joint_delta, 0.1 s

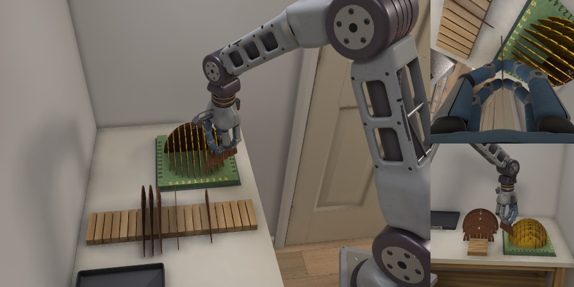R joints 33 23 107 -1 49 5, 738 -291 145, 2 -4 -100, 79 -61 4, 0, tips 18 -6 146, 18 7 146, -18 7 146, -18 -6 146. Torso joints 352. Base. Camera 566 536 854, 17 -75 -64, -97 -23 0

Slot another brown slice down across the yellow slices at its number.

R497520458496516600501t500510495i500485493m500486494r500514493 B500500500
